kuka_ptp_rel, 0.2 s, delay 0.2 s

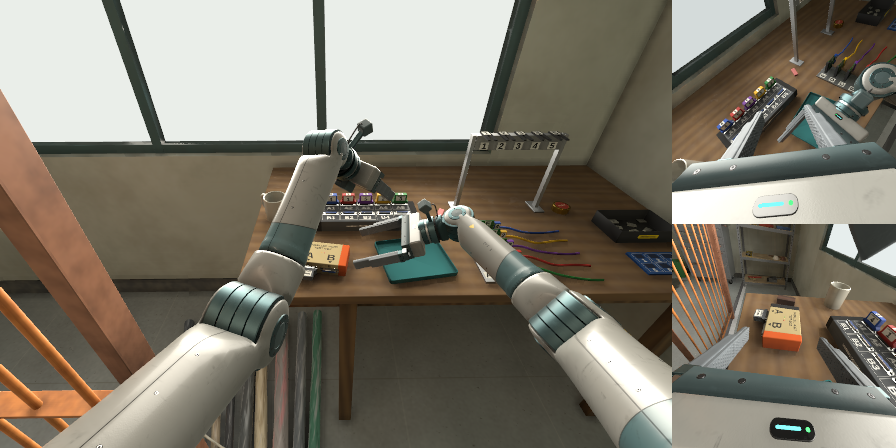R joints 54 28 -43 49 -67 65 -80, 809 -172 78, 27 87 -41, 95 -30 0, 128. L joints 63 -21 -15 54 19 -72 158, 851 -210 232, 51 -54 -67, -76 -65 -5, 75. Torso joints 715. Camera 144 -14 655, 80 -10 -59, -13 -99 0

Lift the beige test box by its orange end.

R: PTP_REL {A1 -0.26, A2 -0.71, A3 0.09, A4 -0.86, A5 -0.06, A6 -0.37, A7 -1.22}
R: GRIP(128.0)
L: PTP_REL {A1 -0.23, A2 0.14, A3 -0.02, A4 2.02, A5 -0.12, A6 -1.71, A7 0.51}
